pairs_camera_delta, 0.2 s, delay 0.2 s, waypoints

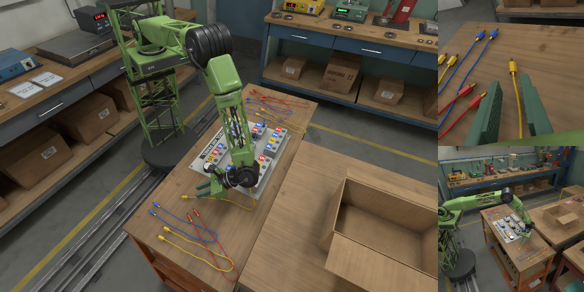R -94 194 967, -84 39 39, -2 -73 69, 26. Base. Camera 883, 0 -68 -73

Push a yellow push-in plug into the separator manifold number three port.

position x=-32 y=+4 z=+5 rotation rx=+0.0 ry=+0.0 rz=-0.1 | base forward=+0 left=+0 turn_left=+0.0
